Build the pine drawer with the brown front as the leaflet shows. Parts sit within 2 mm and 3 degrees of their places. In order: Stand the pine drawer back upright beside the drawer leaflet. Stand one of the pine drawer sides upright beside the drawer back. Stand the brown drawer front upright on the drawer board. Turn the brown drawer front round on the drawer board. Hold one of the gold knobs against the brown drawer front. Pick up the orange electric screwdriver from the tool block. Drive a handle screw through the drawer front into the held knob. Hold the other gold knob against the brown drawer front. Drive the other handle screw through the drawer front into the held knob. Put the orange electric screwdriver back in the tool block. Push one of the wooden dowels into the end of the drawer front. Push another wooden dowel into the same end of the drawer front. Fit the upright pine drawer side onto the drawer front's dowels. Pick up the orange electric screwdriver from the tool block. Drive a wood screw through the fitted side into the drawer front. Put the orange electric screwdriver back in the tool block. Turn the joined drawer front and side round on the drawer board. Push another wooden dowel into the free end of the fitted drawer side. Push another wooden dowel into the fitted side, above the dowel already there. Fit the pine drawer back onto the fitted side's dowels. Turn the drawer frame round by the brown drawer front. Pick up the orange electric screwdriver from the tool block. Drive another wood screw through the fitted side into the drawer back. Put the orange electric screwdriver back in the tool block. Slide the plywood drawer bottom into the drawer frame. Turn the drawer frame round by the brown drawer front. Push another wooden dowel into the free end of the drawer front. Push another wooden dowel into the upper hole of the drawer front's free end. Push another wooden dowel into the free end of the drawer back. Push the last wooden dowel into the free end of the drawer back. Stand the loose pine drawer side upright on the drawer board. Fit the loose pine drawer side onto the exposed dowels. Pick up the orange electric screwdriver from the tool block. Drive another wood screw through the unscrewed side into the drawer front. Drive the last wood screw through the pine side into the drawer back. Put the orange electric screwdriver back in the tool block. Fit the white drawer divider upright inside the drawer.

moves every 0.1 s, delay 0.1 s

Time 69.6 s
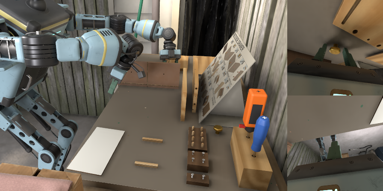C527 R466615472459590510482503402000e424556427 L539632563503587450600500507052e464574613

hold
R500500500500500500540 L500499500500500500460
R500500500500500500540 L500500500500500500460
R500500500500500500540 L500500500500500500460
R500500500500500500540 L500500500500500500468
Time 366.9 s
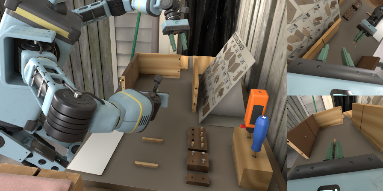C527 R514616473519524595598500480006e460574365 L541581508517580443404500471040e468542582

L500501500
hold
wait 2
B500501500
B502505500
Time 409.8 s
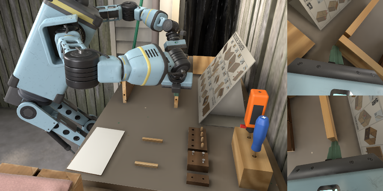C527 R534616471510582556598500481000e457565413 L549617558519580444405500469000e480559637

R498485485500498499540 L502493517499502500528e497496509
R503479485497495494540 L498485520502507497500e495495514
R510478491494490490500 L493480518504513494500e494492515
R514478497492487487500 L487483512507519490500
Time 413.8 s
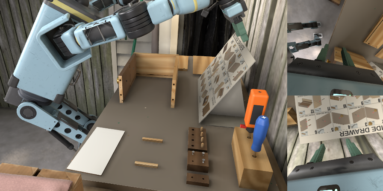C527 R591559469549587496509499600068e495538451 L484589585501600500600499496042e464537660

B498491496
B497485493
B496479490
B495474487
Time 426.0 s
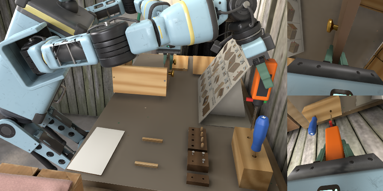C527 R583571396548587488526500597042e482543397 L530610526500600500401500516015e486540587

L501497515500487503500
L501499514500488504500e496497507
L500507510500491504500e498502505
L500514506500495503500e501508503
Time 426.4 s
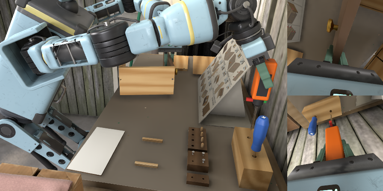C527 R583571396548587488526500597042e482543397 L531611533499600500400499496015e484539591

L498514502499498503500
L499507500
L498501500499500503500
hold
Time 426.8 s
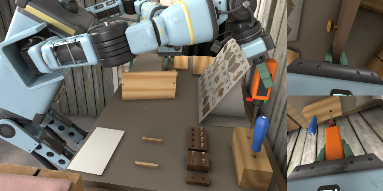C527 R583570396548587488526500597042e482543397 L532616533499600500400499493015e485541591

hold
hold
hold
R484493496 L498502500500499500525
R468488492500499500500 L498498500
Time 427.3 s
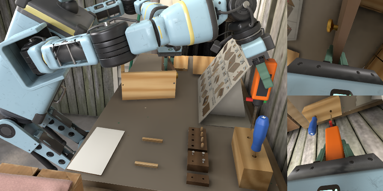C527 R583571396548587488526500597042e482543397 L532616533500600500400500493015e485541592

R459485490500498500500 L498481500
R460485491 L499464500
R461486491500499501500 L499457502499501501500e492480502
R461486491500498501500 L497458507e490481506
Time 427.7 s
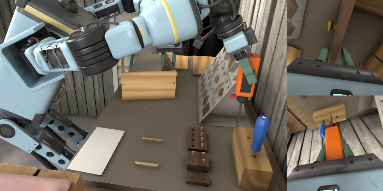C527 R568565393549587488524500597042e470543384 L531608533500600500400500493040e484538592

R461486491 L490468521496503503500e487489523
R461487491500499500500 L482481536493506506500e482497540
R461487492500498500500 L478490545492508507500
R462492492 L475494545491508506500
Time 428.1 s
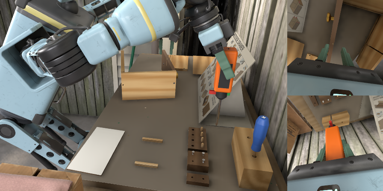C527 R551560389549587489522500598042e458544375 L527595542495600494400495498040e478533602

R471506489501499501500 L472497543491508506500
R483520488501499501500 L468498541490508506500
R500530491 L465499539489508505500
R513533495500499500500 L463499537488508504500e461515542
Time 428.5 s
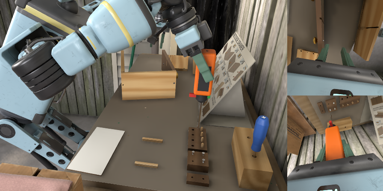C527 R539562385548587491520499598042e448550368 L515593561486597482401487511040e466538623

R517534498 L460499533488508503500e458515538
R515532498 L457500529487508502500e455518535
R509528498 L455507525487508501500
R503521499 L455515521487508500500
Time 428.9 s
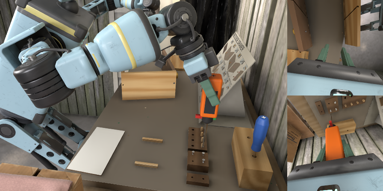C527 R545577383548587491519499598042e449554368 L498593575479592466404487525040e448546640

R500511500 L457523516488507499500
L459528513488506498500
R500499500 L461532511488506498500
L464531509489505499500
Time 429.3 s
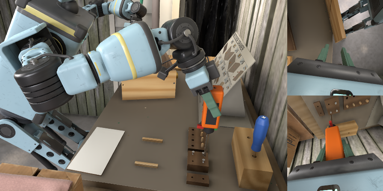C527 R546583383548587491519499598042e449555367 L479602582476584452407495537040e428558650

L478519505494503499500
L492507501
L500501500
hold
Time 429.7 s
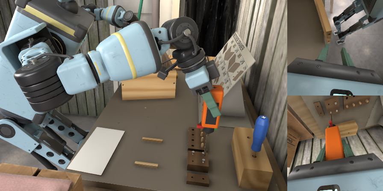C527 R546583383548587491519499598042e449555367 L469610585475580445409501542040e416564653

hold
hold
L501500500
R499499501 L502500500
hold
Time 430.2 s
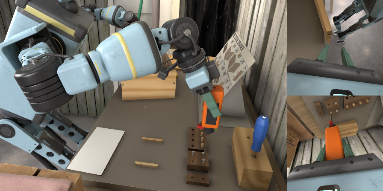C527 R546583383548587491519499598042e449555367 L470610585475580445409500542040e416564653

hold
R500498500
hold
R500500500 L500504497500500500460
R499503501 L500511491
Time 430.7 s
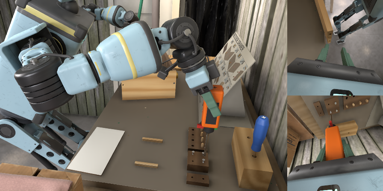C527 R546583383548587491519499598042e449555367 L470610585475580445409500541040e417564652

R499505501 L501514486
R499504500 L501514485
R499503500 L501510487500500499500
L500505491
